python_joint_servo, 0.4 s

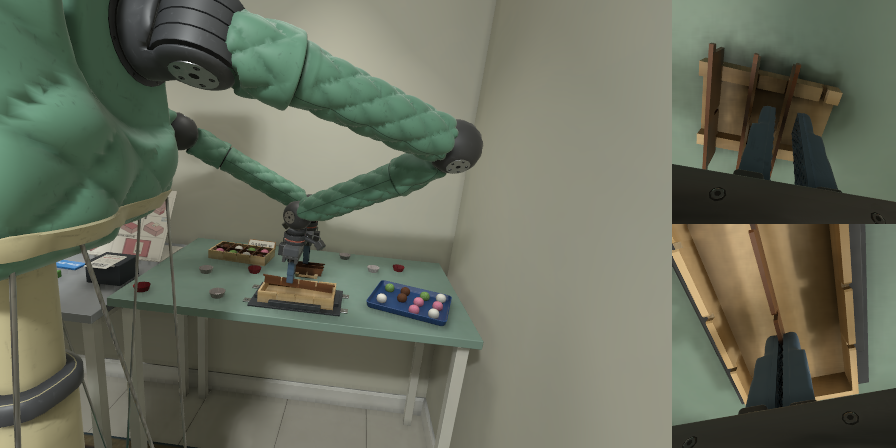R joints 68 58 -111 118 58 -60 -27, 540 -281 68, 0 5 -100, -99 -11 0, 2. L joints 73 -8 -114 56 87 -62 -16, 786 -267 45, 0 0 -100, 99 12 0, 16. Torso joints 926. Base. Camera -492 -586 541, 95 16 -26, 19 -98 9
right.servo_j([1.180, 1.019, -1.933, 2.065, 1.018, -1.042, -0.463])
right.gripper.move(0.002)
left.servo_j([1.273, -0.137, -1.989, 0.971, 1.520, -1.089, -0.271])
left.gripper.move(0.016)
torso.move(0.926)
base.move(0.000, 0.000, 0.000)

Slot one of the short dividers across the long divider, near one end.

right.servo_j([1.172, 1.014, -1.937, 2.050, 1.008, -1.046, -0.463])
right.gripper.move(0.000)
left.servo_j([1.255, -0.143, -1.989, 0.947, 1.514, -1.084, -0.283])
left.gripper.move(0.000)
